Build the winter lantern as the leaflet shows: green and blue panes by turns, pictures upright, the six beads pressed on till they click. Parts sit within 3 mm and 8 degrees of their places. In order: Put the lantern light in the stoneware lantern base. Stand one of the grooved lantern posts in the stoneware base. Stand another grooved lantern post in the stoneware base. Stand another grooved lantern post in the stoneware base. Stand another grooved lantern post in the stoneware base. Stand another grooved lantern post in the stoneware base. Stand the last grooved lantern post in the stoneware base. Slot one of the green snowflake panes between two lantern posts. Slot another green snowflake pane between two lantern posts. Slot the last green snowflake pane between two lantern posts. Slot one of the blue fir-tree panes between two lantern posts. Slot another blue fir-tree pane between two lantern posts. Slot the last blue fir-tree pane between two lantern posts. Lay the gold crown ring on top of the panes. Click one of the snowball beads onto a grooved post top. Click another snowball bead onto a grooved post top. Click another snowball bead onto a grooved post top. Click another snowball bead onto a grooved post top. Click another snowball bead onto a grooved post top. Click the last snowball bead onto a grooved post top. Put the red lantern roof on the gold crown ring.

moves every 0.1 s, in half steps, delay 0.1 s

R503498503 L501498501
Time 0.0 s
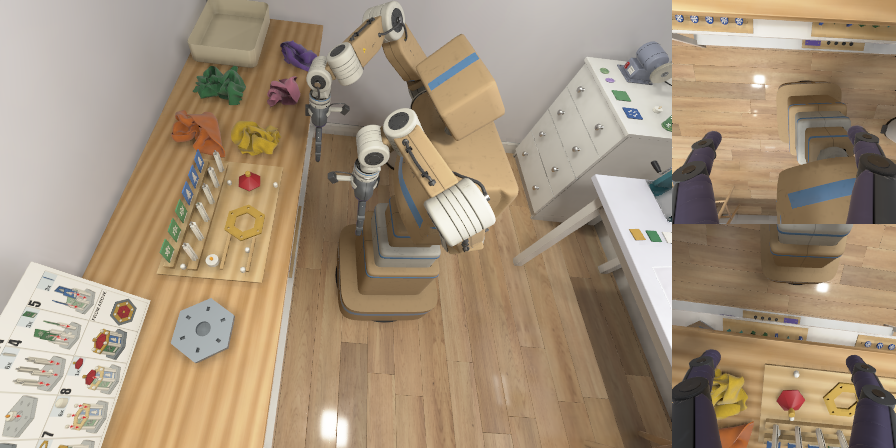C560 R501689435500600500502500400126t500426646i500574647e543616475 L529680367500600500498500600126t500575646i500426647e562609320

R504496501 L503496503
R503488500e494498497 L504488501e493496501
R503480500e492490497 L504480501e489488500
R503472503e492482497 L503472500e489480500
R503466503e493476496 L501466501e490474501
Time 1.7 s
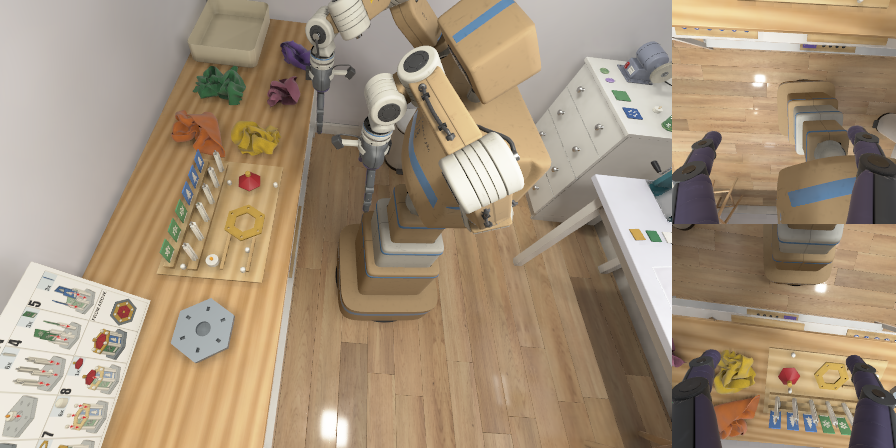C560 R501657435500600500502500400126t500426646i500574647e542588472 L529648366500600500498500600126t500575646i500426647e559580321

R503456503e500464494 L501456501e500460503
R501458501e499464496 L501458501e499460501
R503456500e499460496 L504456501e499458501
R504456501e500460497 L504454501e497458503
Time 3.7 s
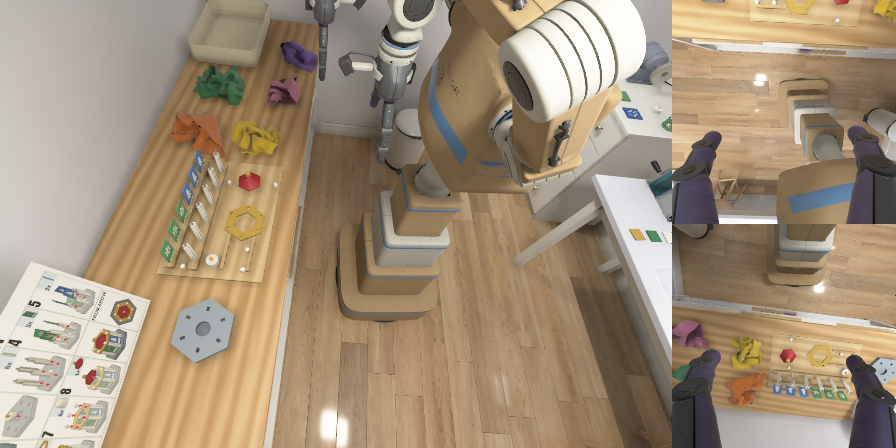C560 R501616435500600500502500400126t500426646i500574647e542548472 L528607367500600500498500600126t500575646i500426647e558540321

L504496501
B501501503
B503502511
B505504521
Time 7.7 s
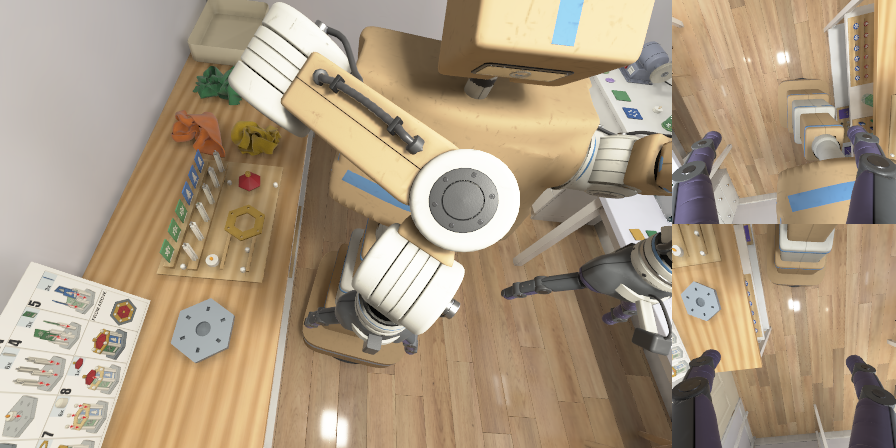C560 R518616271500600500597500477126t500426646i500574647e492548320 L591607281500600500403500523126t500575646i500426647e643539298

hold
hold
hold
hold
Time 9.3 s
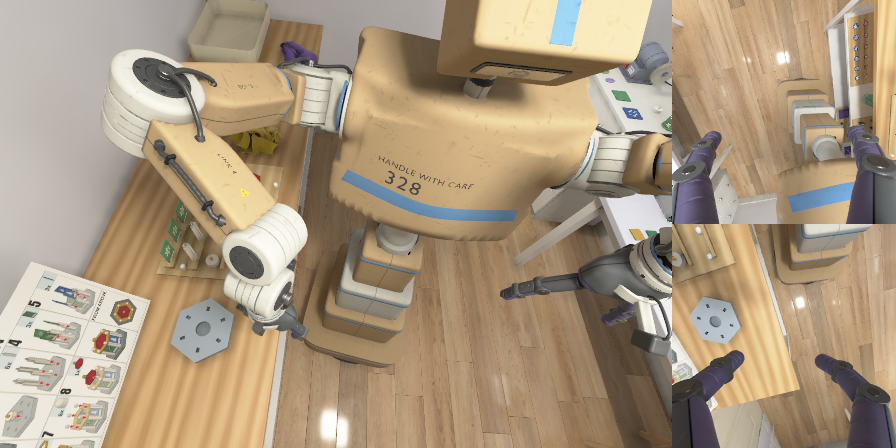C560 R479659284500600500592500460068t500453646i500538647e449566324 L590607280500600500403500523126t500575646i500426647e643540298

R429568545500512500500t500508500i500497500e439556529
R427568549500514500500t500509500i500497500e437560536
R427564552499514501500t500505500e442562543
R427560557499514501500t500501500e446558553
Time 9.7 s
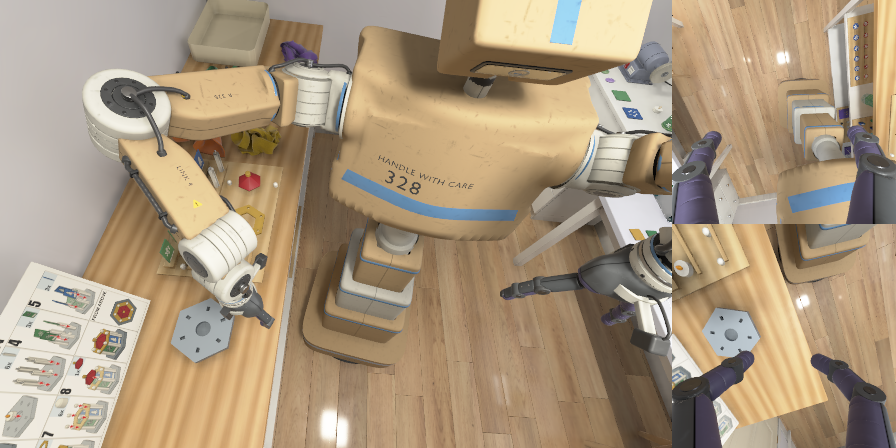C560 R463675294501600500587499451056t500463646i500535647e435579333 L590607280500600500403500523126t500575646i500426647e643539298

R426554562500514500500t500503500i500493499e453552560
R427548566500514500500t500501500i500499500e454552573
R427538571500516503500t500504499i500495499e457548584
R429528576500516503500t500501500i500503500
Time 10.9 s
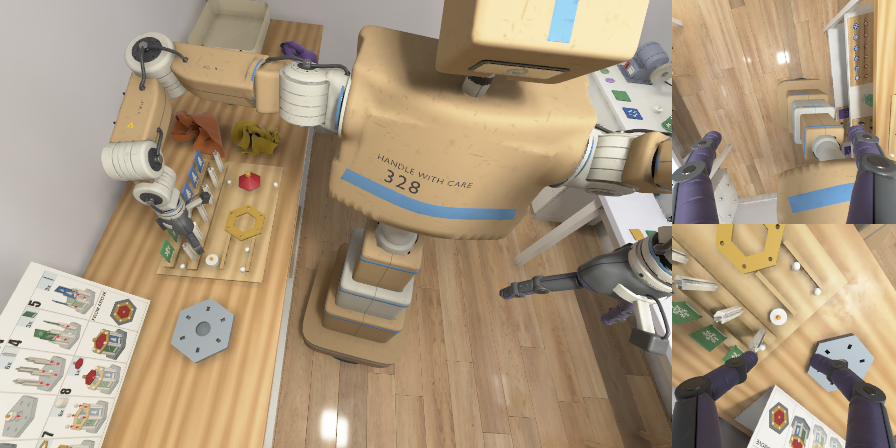C560 R419691349501600499561499421053t500465646i500534646e424601397 L590607280500600500403500523126t500575646i500426647e643539297

R476496607501526501500e533478585
R489494612501528501500
R509492612501528501500
R529492606500530500500
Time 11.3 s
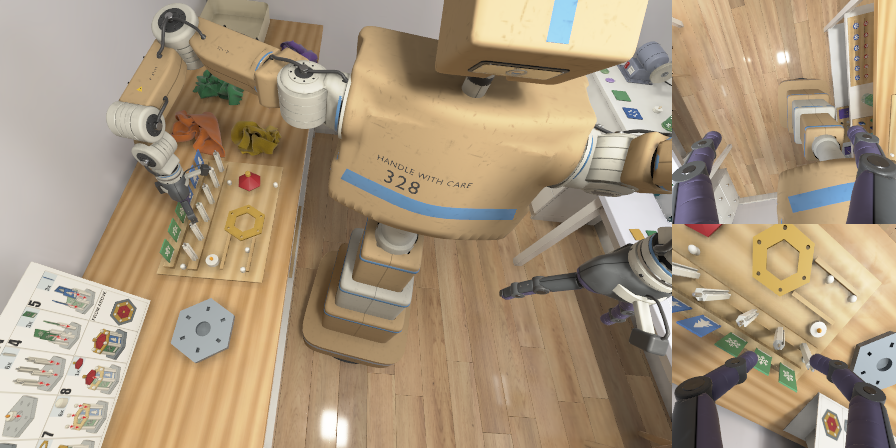C560 R415691370500600500546500411053t500465646i500534646e431598412 L590607280500600500403500523126t500575646i500426647e643540298

R549492598500534500500
R567490585500536500500e570470569
R583488562500534500500e566472556
R587488532500532500500e555486542
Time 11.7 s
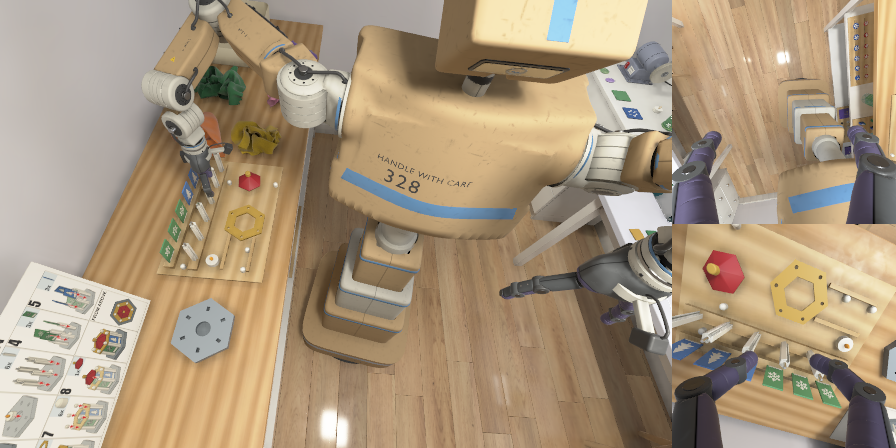C560 R429689391500600500519500402053t500465646i500534646e450591432 L590607280500600500403500523126t500575646i500426647e642540297

R572490511501526499500
R548492500500516497500
R525496497499508499500e503488500
Re499488499
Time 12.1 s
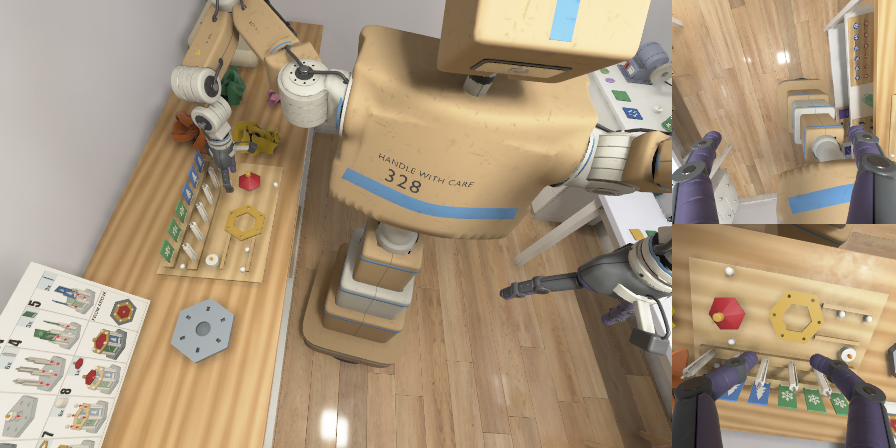C560 R440688392500600500506500400053t500465646i500534646e455590435 L590607280500600500403500523126t500575646i500426647e642540297

hold
hold
hold
hold
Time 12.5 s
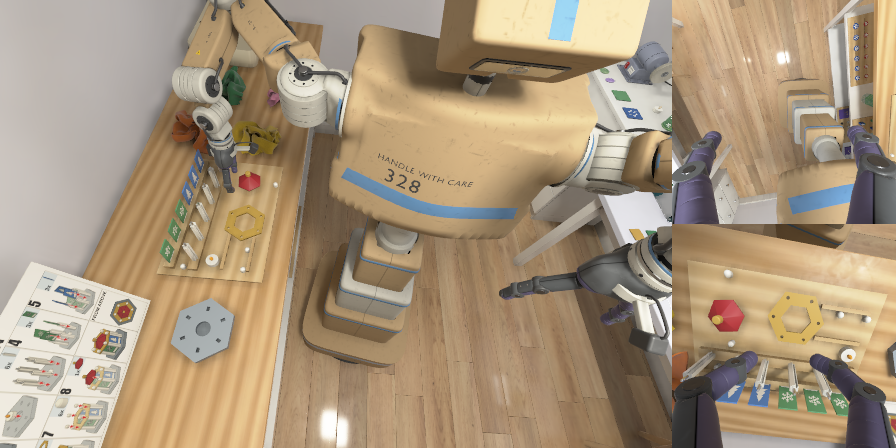C560 R441688392500600499505499400053t500465646i500534646e454589435 L590607280500600500403500523126t500575646i500426647e642540297

R504496501
R504494501
hold
hold
R503498503
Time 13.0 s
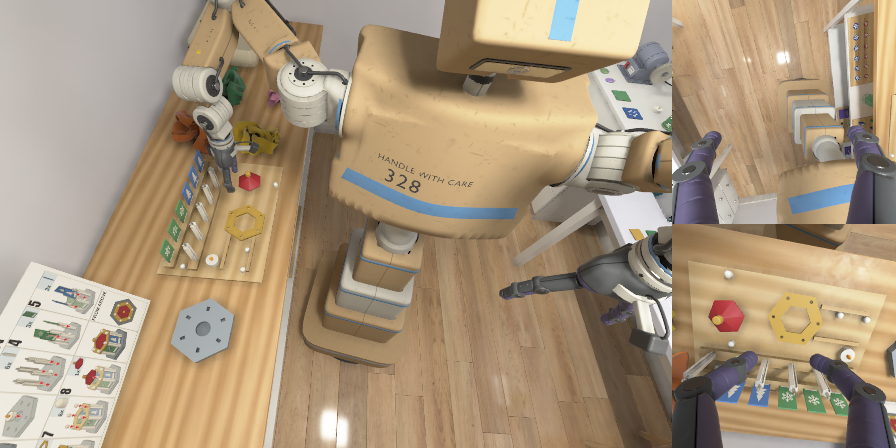C560 R441688392500600499505499400053t500465646i500534646e454589435 L590607280500600500403500523126t500575646i500426647e642540297

hold
R499504493
R492516477
R485534456
R477550436e426546441
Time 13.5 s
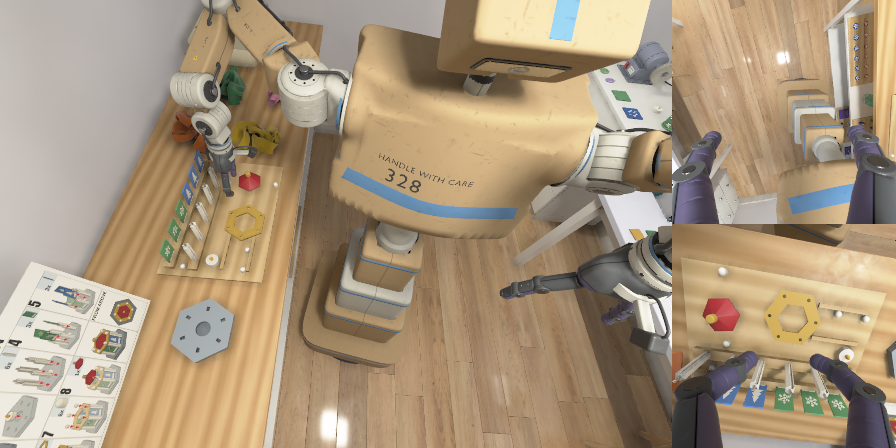C560 R439692387500600499505499400053t500465646i500534646e448592431 L590607281500600500403500523126t500575646i500426647e642540297

R470560423e419550420 Le499500501
R468562416e423542405
R467564415e423522385
R465564416e429504365
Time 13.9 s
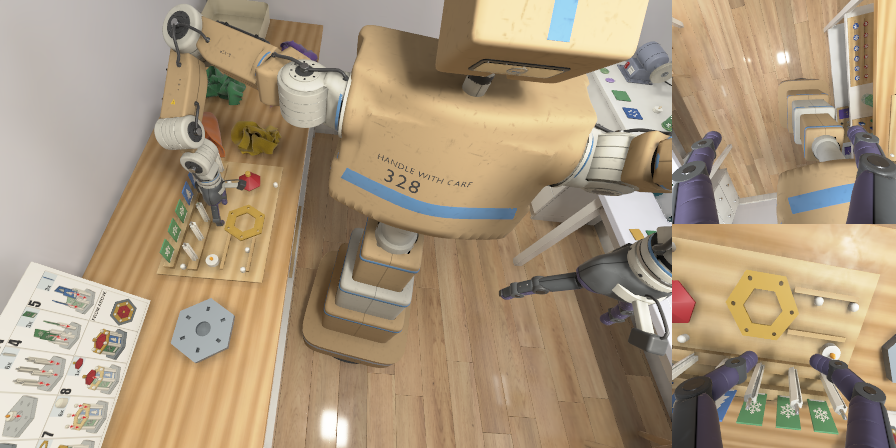C560 R432705371500600500505500400053t500465646i500534646e434600417 L590607280500600500403500523126t500575646i500426647e642540297

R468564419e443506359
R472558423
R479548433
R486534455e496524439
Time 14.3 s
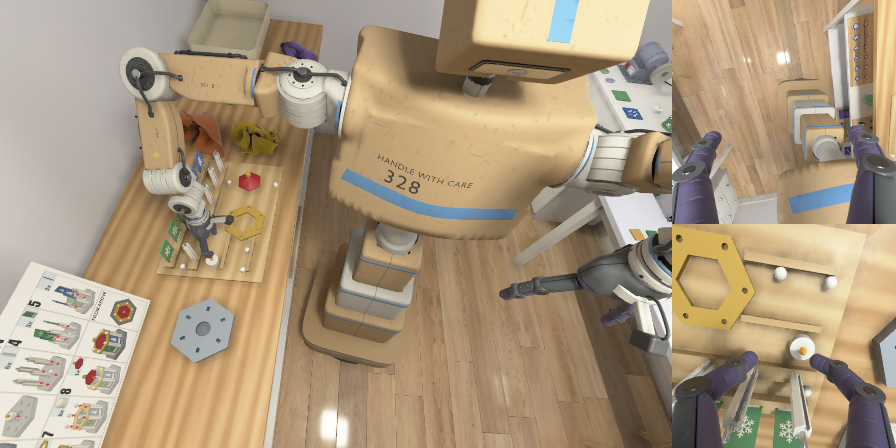C560 R424720352501600500505500400053t500465646i500534646e421604383 L590607280500600500403500523126t500575646i500426647e643540298

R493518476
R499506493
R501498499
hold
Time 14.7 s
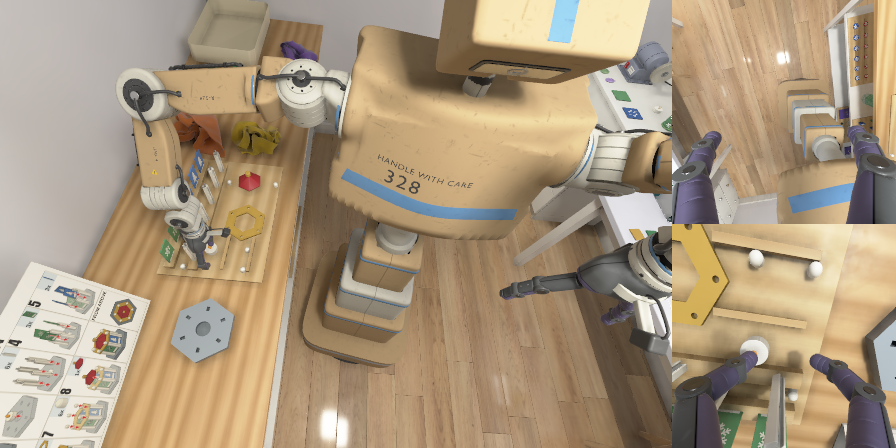C560 R423723348500600499505499400053t500465646i500534646e421606378 L590607280500600500403500523126t500575646i500426647e643539298

hold
R500490508
R497488517
R494494531
R490500541
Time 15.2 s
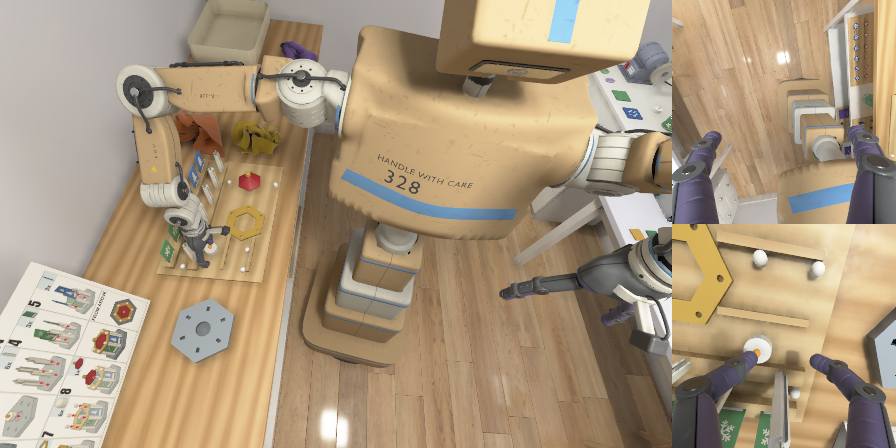C560 R422722350500600499505499400053t500465646i500534646e421605380 L590607280500600500403500523126t500575646i500426647e643540298

R490502538
R494500528
R498498516
hold
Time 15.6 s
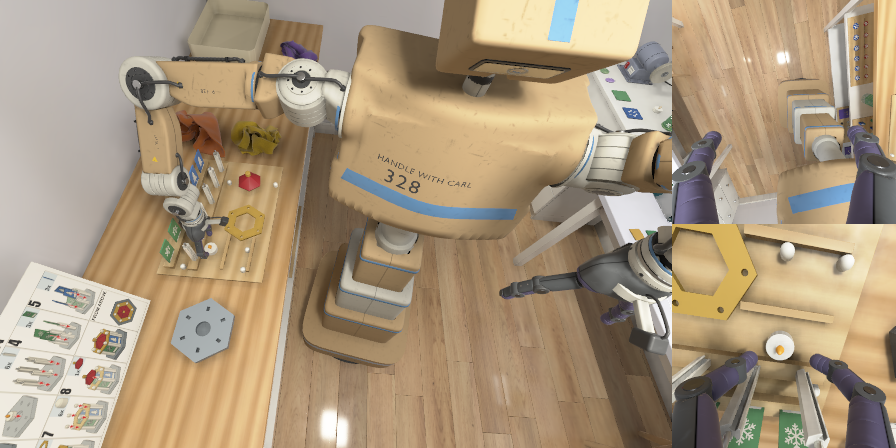C560 R420723358500600499505499400053t500465646i500534646e422604385 L590607280500600500403500523126t500575646i500426647e643540298

hold
R501516501
R501534501
R500538503
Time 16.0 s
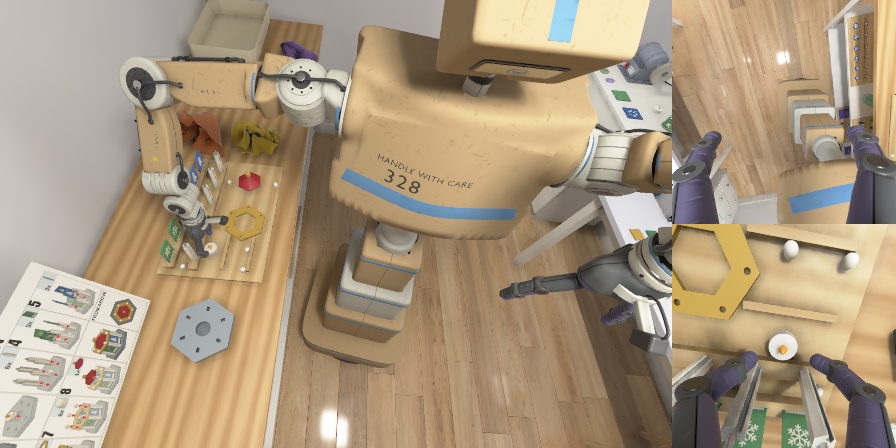C560 R420726358500600500505500400053t500465646i500534646e422606382 L590607280500600500403500523126t500575646i500426647e643540298

R501532501
R503518503
hold
hold
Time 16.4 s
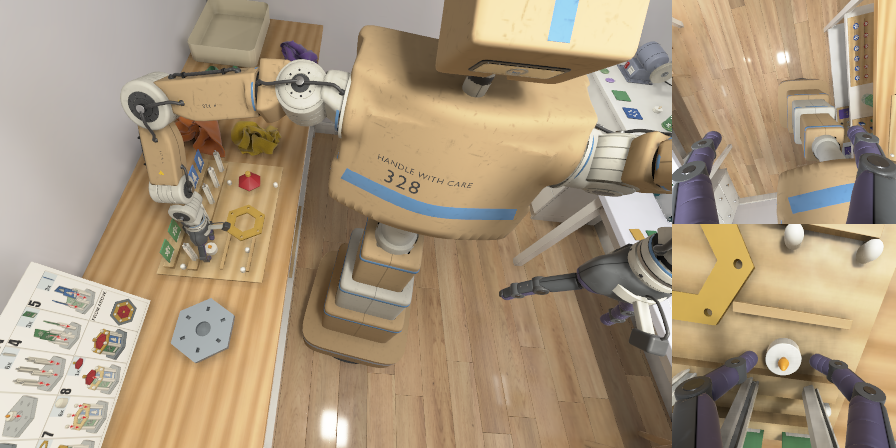C560 R420733358500600500505500400053t500465646i500534646e422609378 L590607280500600500403500523126t500575646i500426647e643540298

R503496500
hold
hold
Rt500505500i500496500
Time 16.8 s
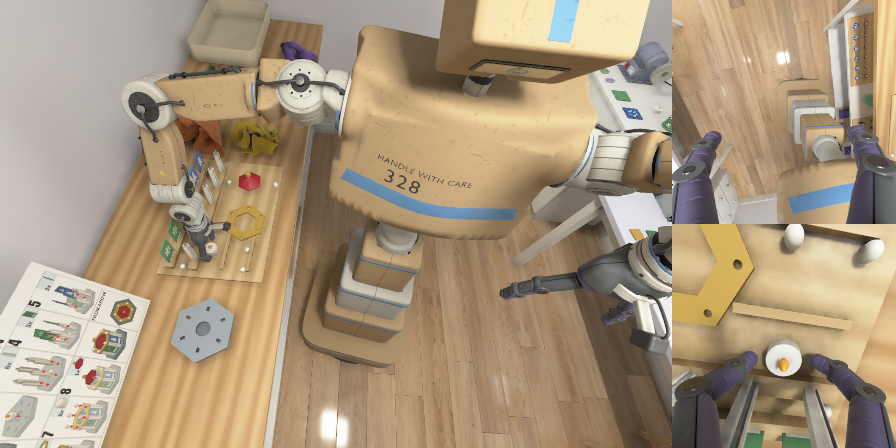C560 R420732358500600499505499400053t500465646i500534646e422609378 L590607280500600500403500523126t500575646i500426647e643540298

hold
Rt500505500i500496500
Rt500505500i500496500
Rt500505500i500496500
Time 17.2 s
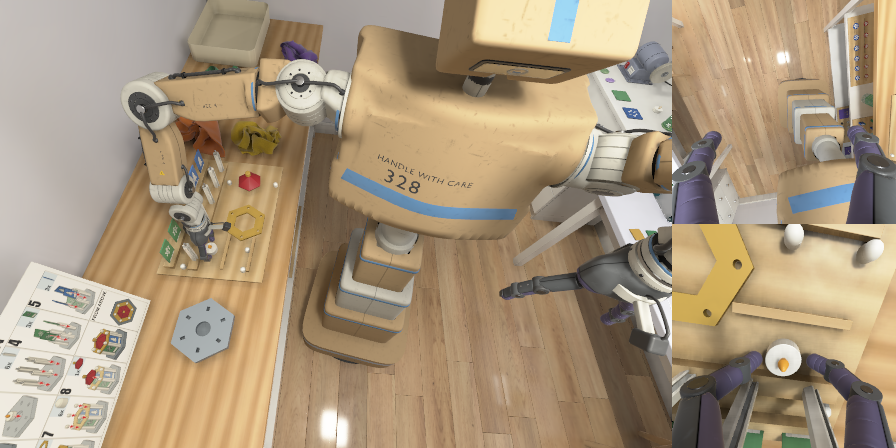C560 R420732358500600499505499400044t500470646i500531646e422609378 L590607280500600500403500523126t500575646i500426647e643540298

Rt500505500i500496500
Rt500505500i500496500
Rt500504500i500496500
Rt500501500i500499500
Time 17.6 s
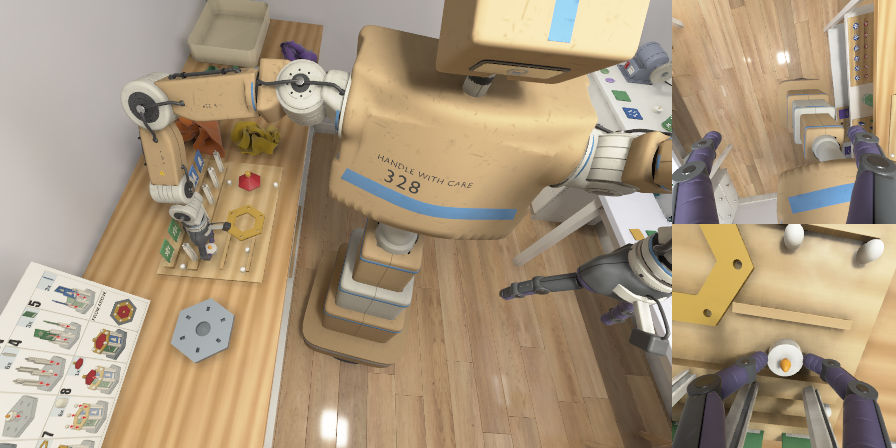C560 R420732358500600499505499400035t500476646i500527646e422609378 L590607280500600500403500523126t500575646i500426647e643540298

Rt500503499i500495499
Rt500506498i500490497
Rt500507498i500488497
R501488499t500508498
R503472494
R506466475
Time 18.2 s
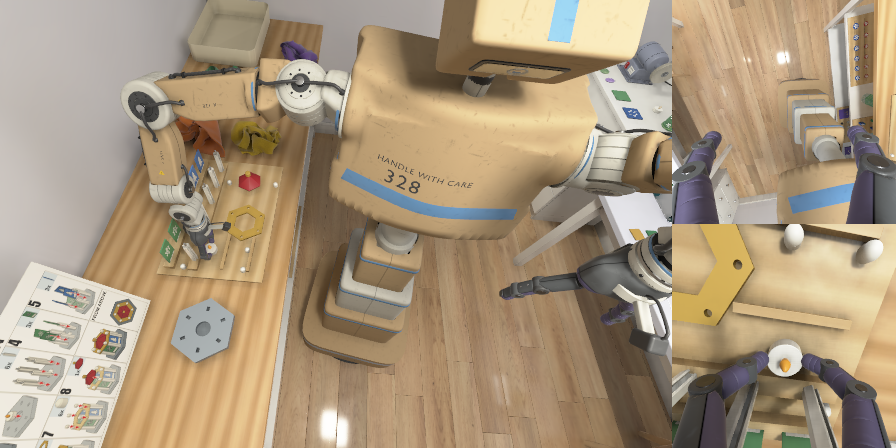C560 R420732358500600499505499400032t500476646i500525646e422609379 L590607280500600500403500523126t500575646i500426647e643540298

R508472445
R509480415
R512486395
R512490387
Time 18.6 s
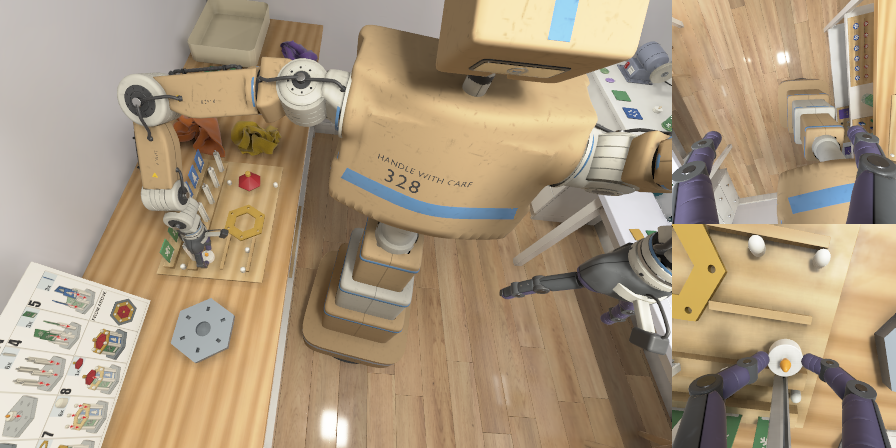C560 R421726343500600499505499400032t500477646i500526646e422609371 L590607280500600500403500523126t500575646i500426647e643540297

R514490386
R515490384
R515490387
R514492391
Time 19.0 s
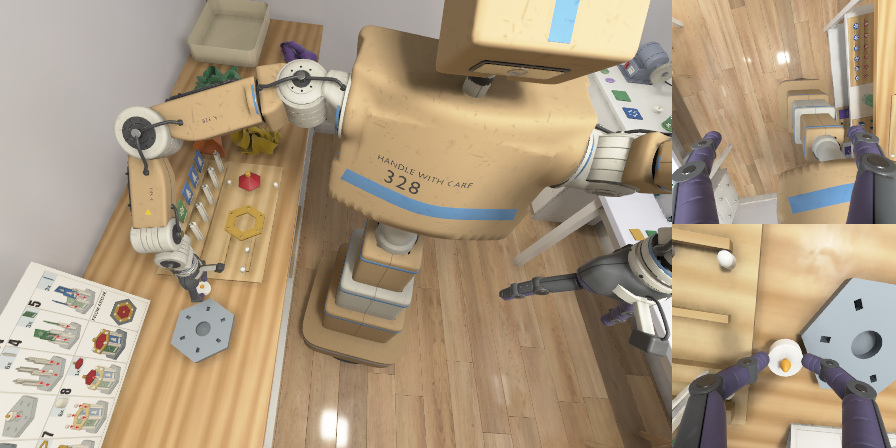C560 R423725321500600499505499400032t500477646i500526646e424613357 L590607280500600500403500523126t500575646i500426647e643539298

R512498401
R509506424
R506516458
R504516482
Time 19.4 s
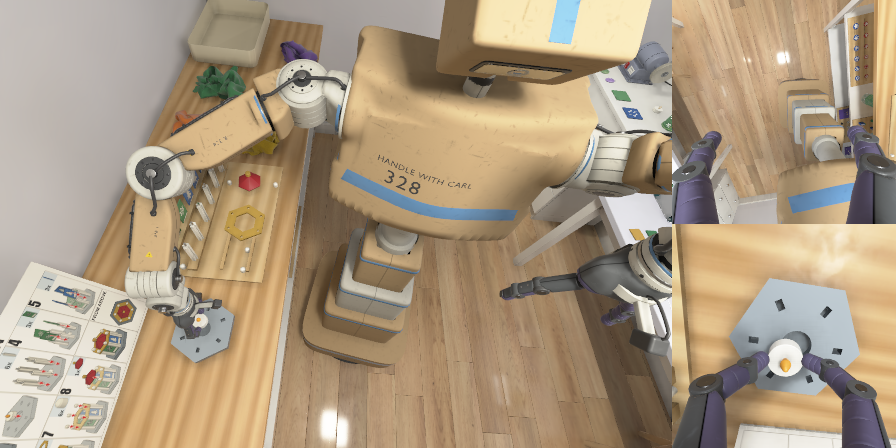C560 R425726298501600500505500400032t500477646i500526646e434619337 L590607280500600500403500523126t500575646i500426647e643539298

hold
R503500503
hold
hold
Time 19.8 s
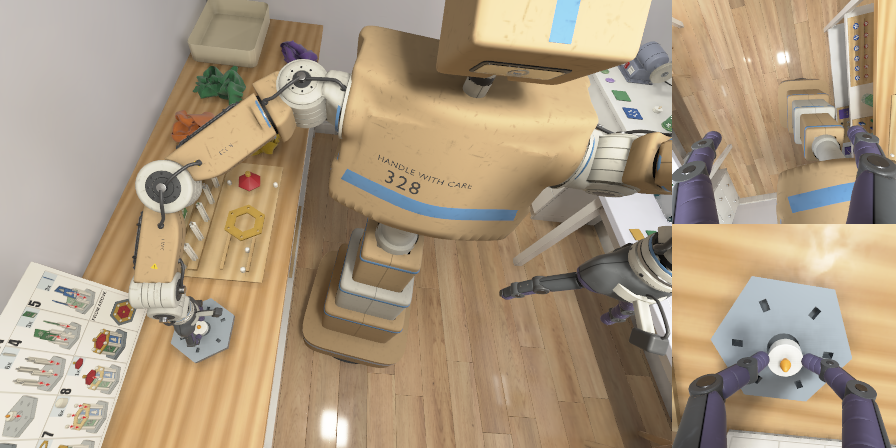C560 R426728296500600500505499400032t500477646i500526646e435620336 L590607280500600500403500523126t500575646i500426647e643539298

R503496503
R504500504
R504502507
R504504504
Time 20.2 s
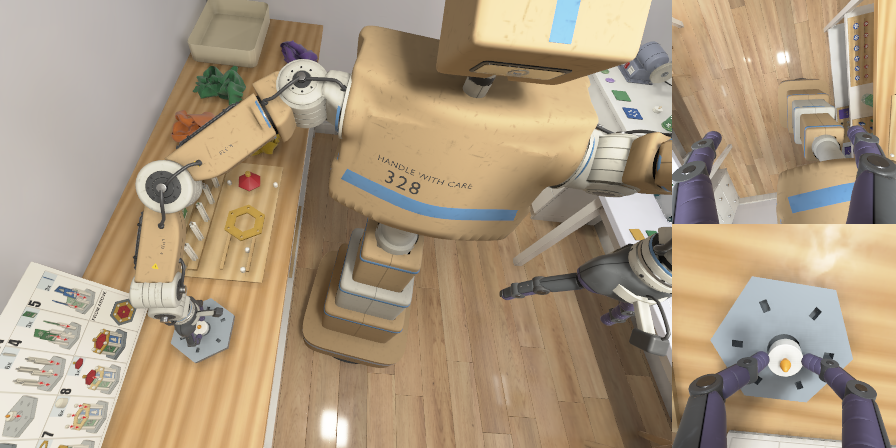C560 R426729297500600500505500400032t500477646i500526646e435620336 L590607280500600500403500523126t500575646i500426647e643539298

R501504501
R501504501
R503504503
R504504501
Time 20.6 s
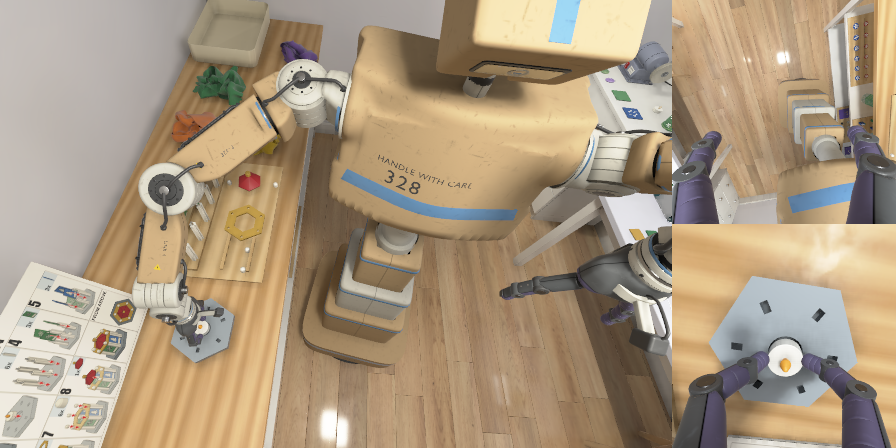C560 R426730297500600499505499400032t500477646i500526646e436621336 L590607280500600500403500523126t500575646i500426647e643539298

R504504501
R503502503
R501500501
R503496503
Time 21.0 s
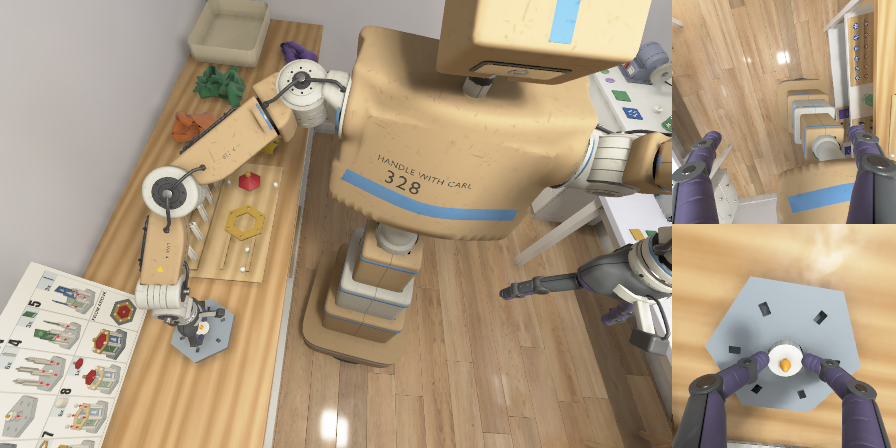C560 R426732297500600499505499400032t500477646i500526646e437623335 L590607280500600500403500523126t500575646i500426647e643539298

R503496503
R501496501
hold
hold
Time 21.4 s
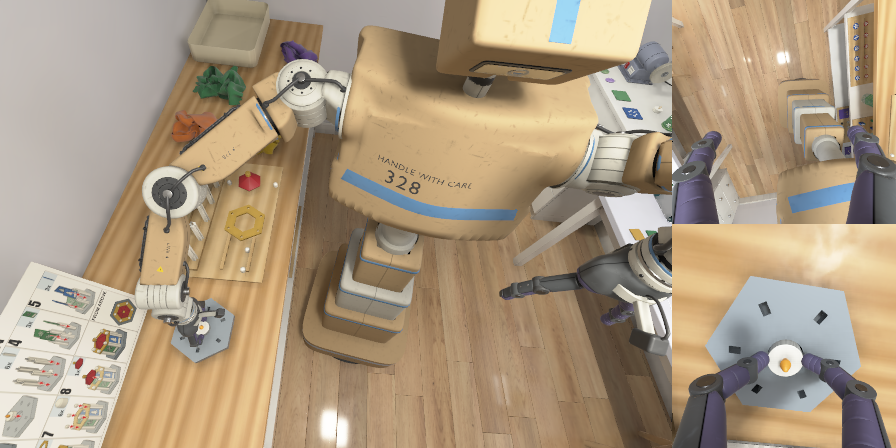C560 R426732297500600499505499400032t500477646i500526646e437623336 L590607280500600500403500523126t500575646i500426647e643539298

hold
R501494501t500507498i500490498
Rt500503499i500495499
Rt500499500i500501500
R503494503t500497500i500502500
Rt500496500i500504500
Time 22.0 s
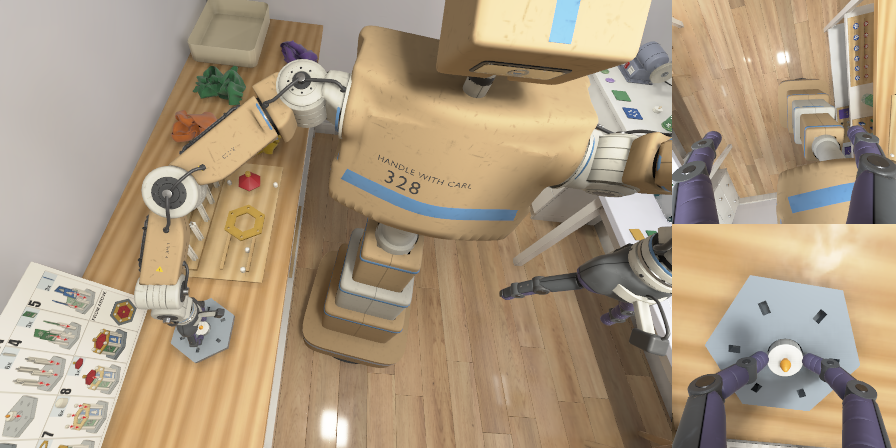C560 R426732297500600499505499400035t500476646i500527646e437622336 L590607280500600500403500523126t500575646i500426647e643539298

R503490503t500490500i500508500
R503474503t500492500i500505500
R501456507
R494442525500502500500
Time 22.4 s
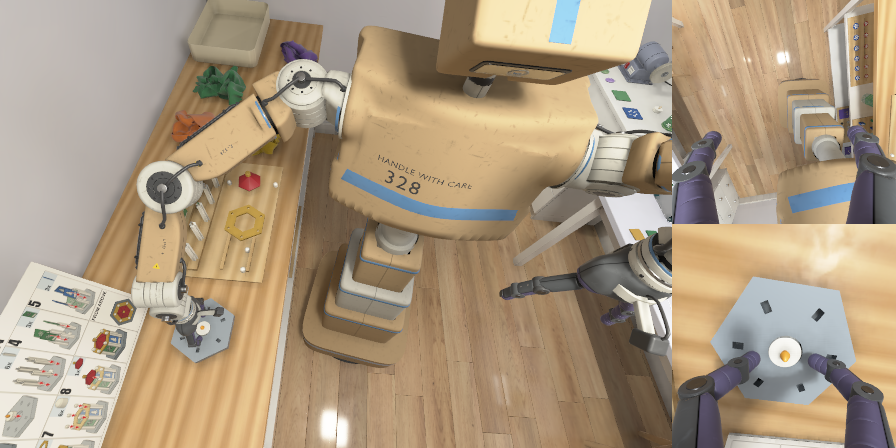C560 R426728297500600499505499400050t500467646i500533646e435621337 L590607280500600500403500523126t500575646i500426647e643539298

R488436548501504499500
R479438573501504499500
R474446590500506500500
R472452597500506500500
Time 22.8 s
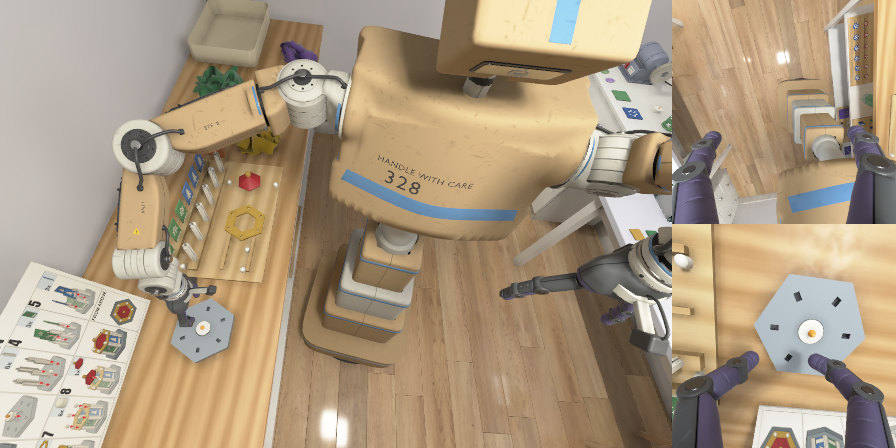C560 R421714312499600499502499400050t500466646i500533646e424609355 L590607280500600500403500523126t500575646i500426647e643539298

R472456597501506499500
R472456600501506499500
R472456597501506499500
R475462592501506499500
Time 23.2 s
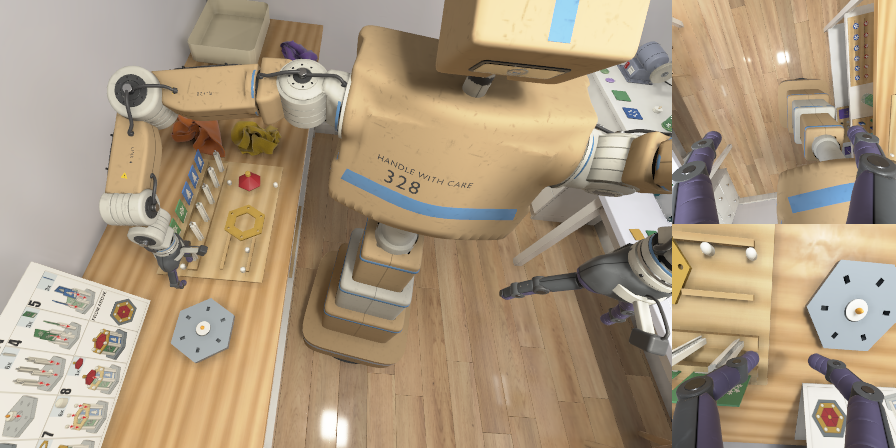C560 R414705334500600499497499400050t500466646i500533646e421602378 L590607280500600500403500523126t500575646i500426647e643539298

R477472585501506499500
R481494566
R488516545501502501500
R494532523501502501500
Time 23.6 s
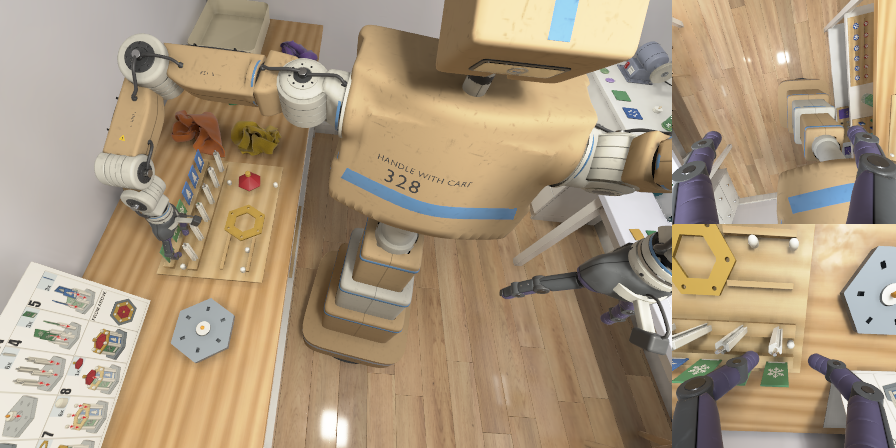C560 R410703347500600500494500400050t500466646i500533646e422600388 L590607280500600500403500523126t500575646i500426647e643540298

R500540508
R501540501
R503534503
R503516503
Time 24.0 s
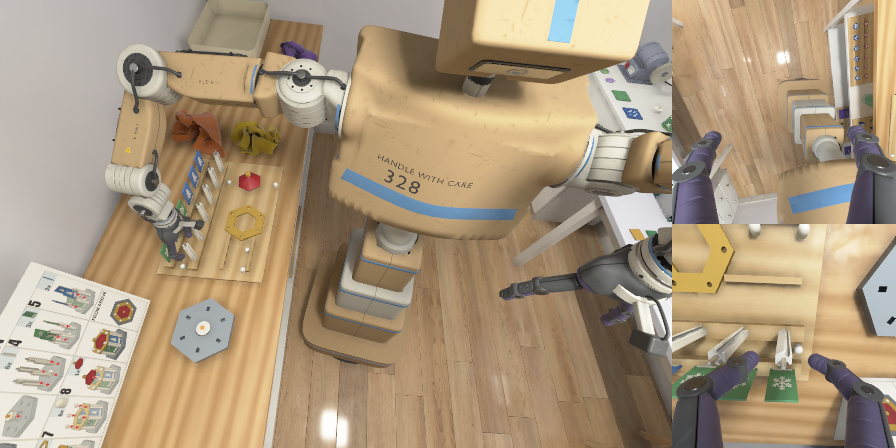C560 R409712349500600501494501400050t500466646i500533646e422602386 L590607280500600500403500523126t500575646i500426647e643540297

hold
hold
hold
R503498500t500505500i500495500
R501498499
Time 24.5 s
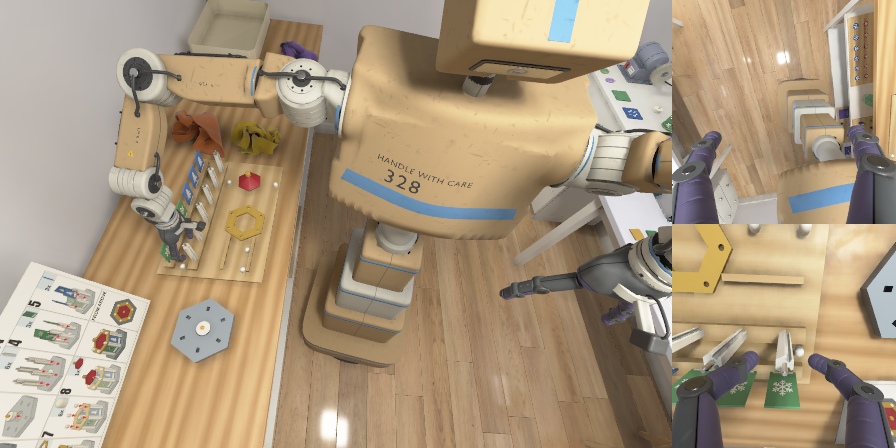C560 R409713349500600500494500400049t500467646i500532646e421602384 L590607280500600500403500523126t500575646i500426647e643540298

Rt500505500i500495500
Rt500505500i500495500
Rt500505500i500495500
Rt500505500i500495500
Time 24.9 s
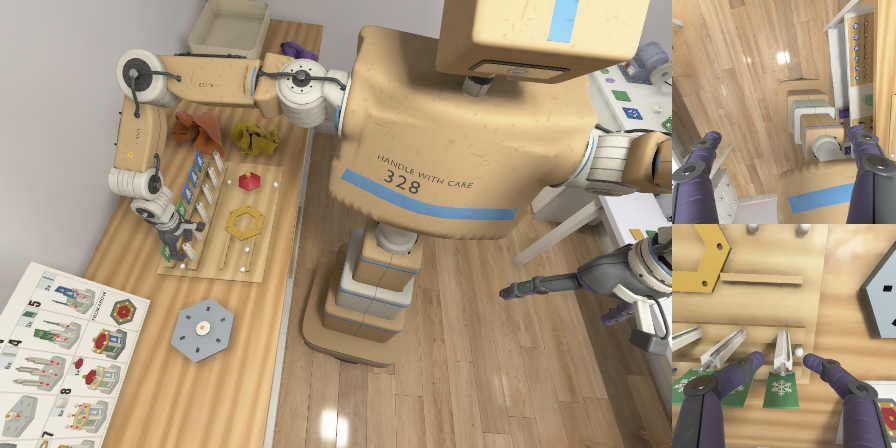C560 R409713349500600500494500400037t500473646i500527646e421602384 L590607280500600500403500523126t500575646i500426647e643540298

Rt500505500i500495500
Rt500505500i500495500
Rt500505500i500495500
Rt500505500i500495500
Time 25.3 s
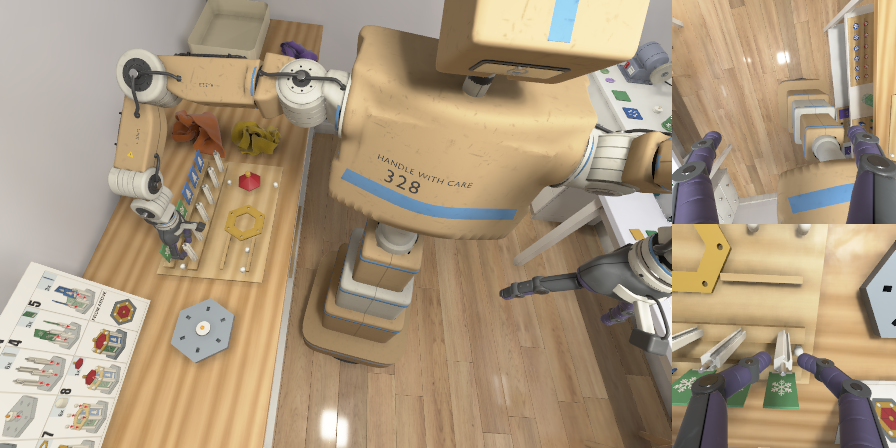C560 R409713349500600500494500400025t500479646i500521646e421602384 L590607280500600500403500523126t500575646i500426647e643540298

Rt500505500i500495500
Rt500505500i500495500
Rt500505500i500495500
Rt500503499i500496498
Rt500507497i500488495
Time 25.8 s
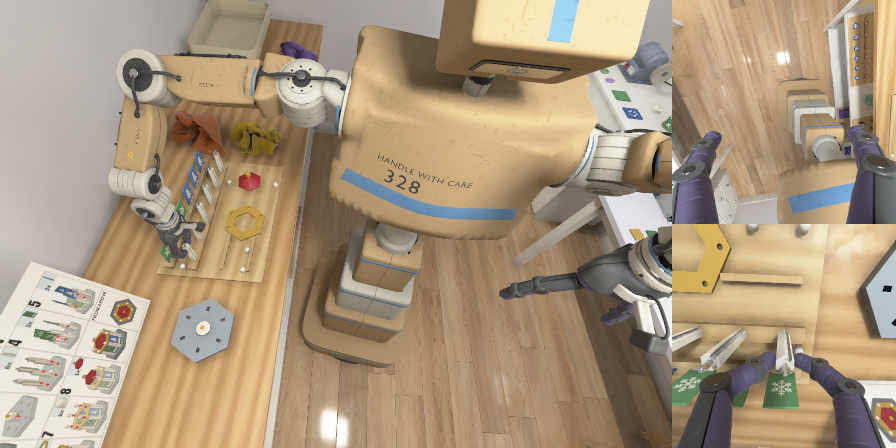C560 R409713349500600500494500400015t500485647i500516647e421602384 L590607280500600500403500523126t500575646i500426647e643540298

R504494501t500512494i500480491
R503480500t500513494i500480491
R501466496500494500500t500514494i500479491
R497464480500472500500
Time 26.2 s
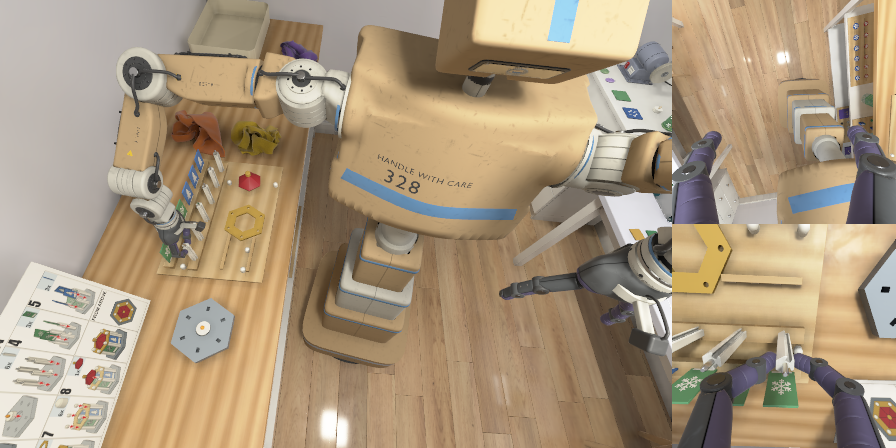C560 R409712349500600500494500400012t500486646i500515646e422602385 L590607280500600500403500523126t500575646i500426647e643540298

R496470459500448500500
R493482445500432500500
R492490438500422500500
R496492436501418501500e498506438
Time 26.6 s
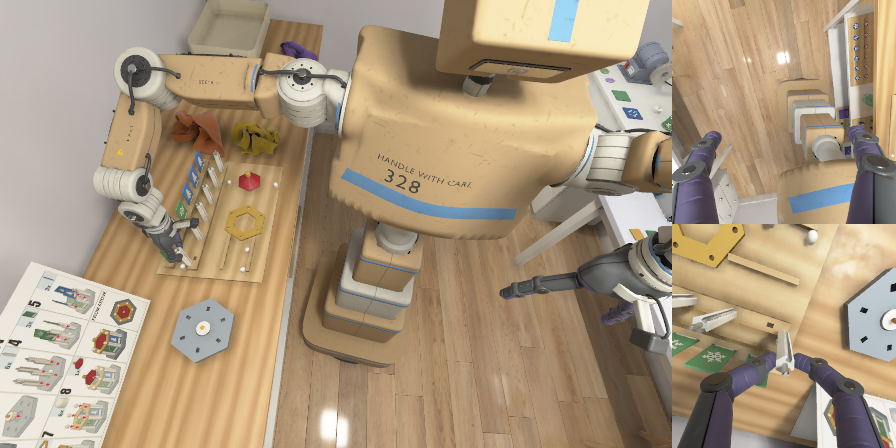C560 R408706339500600500536500407012t500486646i500515646e421603378 L590607280500600500403500523126t500575646i500426647e643540297

R498494438501418501500e501502432
R499494436500418500500e505504434
R505494439500418500500e508504436
R508494439499416501500e509504438
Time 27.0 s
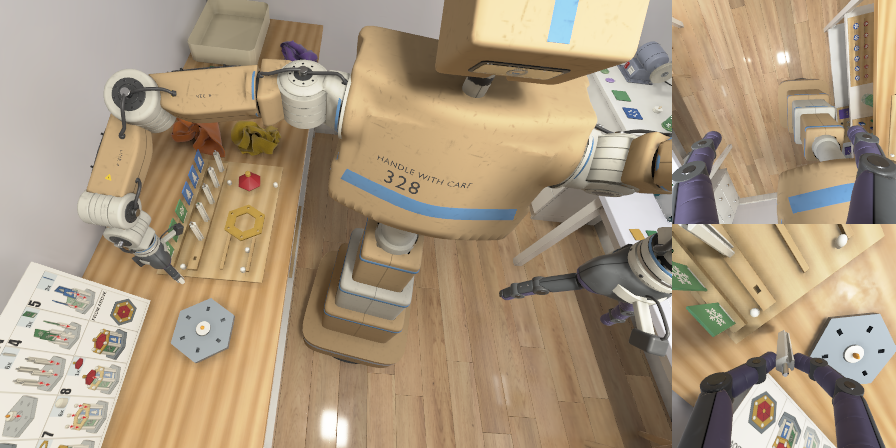C560 R407706324501600500584500446012t500486646i500515646e421603364 L590607280500600500403500523126t500575646i500426647e643540298

R510496439499418501500e512504435
R515496441499418501500e515498435
R520494441499416501500
R525494442500416500500
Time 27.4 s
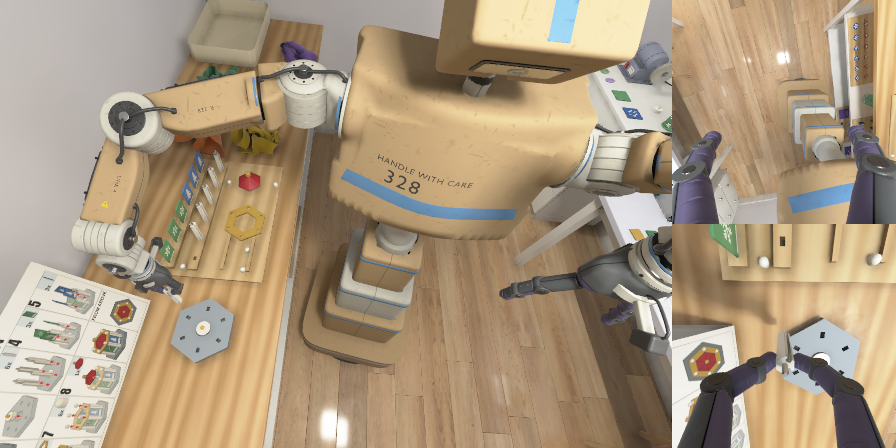C560 R409705311500600500600500507012t500486646i500515646e424603351 L590607280500600500403500523126t500575646i500426647e643539298

R526496444501416501500
R530496445500418503500
R534494444499416501500
R537496447500418500500
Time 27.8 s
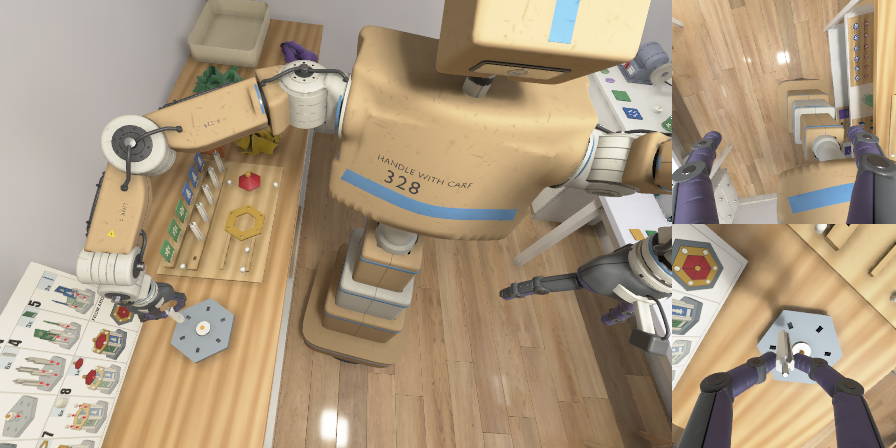C560 R414705299500600501581500559012t500486646i500515646e429603341 L590607280500600500403500523126t500575646i500426647e643539298

R540498447500416500500e536512448
R540502449499420501500e534516452
R537508455499428501500e537516455
R527516471500450500500e534526466
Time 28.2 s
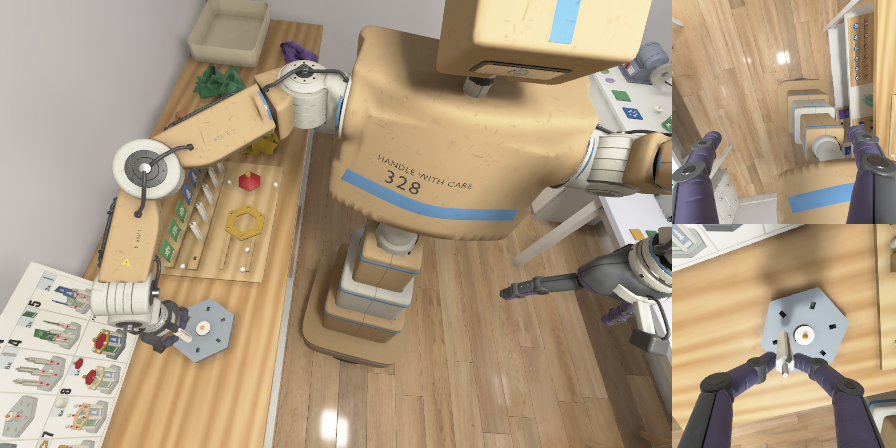C560 R422706287500600500530500595012t500486646i500515646e435604330 L590607280500600500403500523126t500575646i500426647e643539298

R516520487500474500500
R507514499
hold
hold
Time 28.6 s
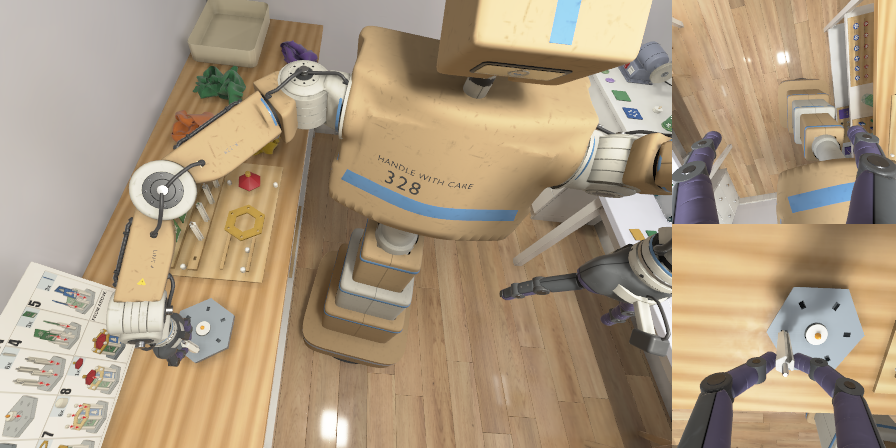C560 R425710282500600501506499600012t500486646i500515646e440608326 L590607280500600500403500523126t500575646i500426647e643539298

hold
hold
hold
R501494504
hold
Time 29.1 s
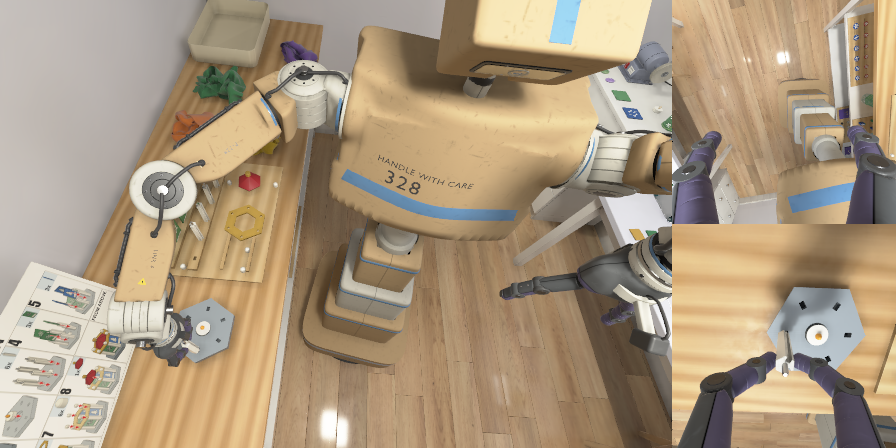C560 R425710282500600500506500600012t500486646i500515646e440608326 L590607280500600500403500523126t500575646i500426647e643539298

hold
hold
hold
R503496503501498499500
R503498503
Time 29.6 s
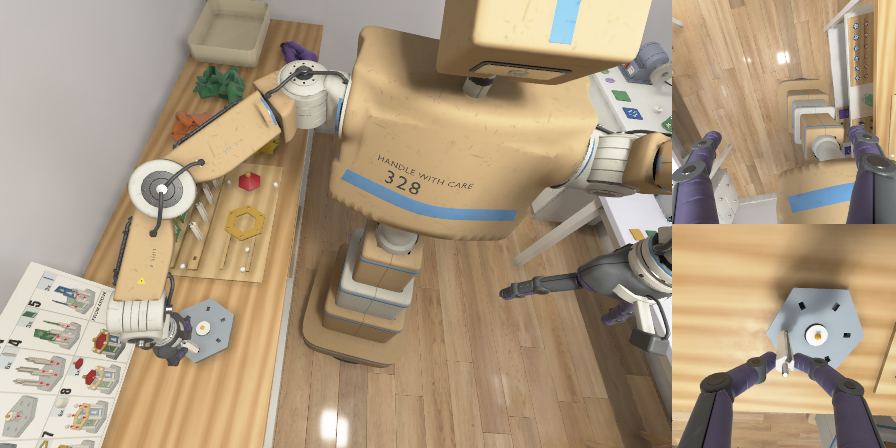C560 R425710282500600501506499600012t500486646i500515646e440608326 L590607280500600500403500523126t500575646i500426647e643539298

R503502503
R503504503
R503504503
R504504501
